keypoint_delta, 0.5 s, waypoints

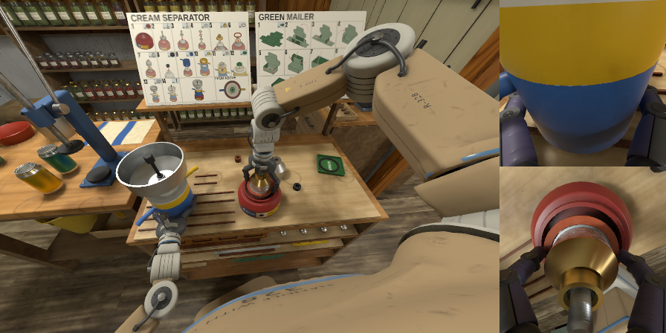R 40 492 368, 0 100 1, 89 0 -46, 90, tips 0 -56 146, 0 51 146. L -281 553 329, -25 18 95, 97 0 26, 126, tips 0 73 146, 0 -72 146. Base. Head -24 47. Camera 605, 0 73 68, 100 0 0

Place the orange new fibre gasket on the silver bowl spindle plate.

R500501501510500485489500513t500513500i500482499 L500500500488499497512499503t500452504i500565499 B500500500
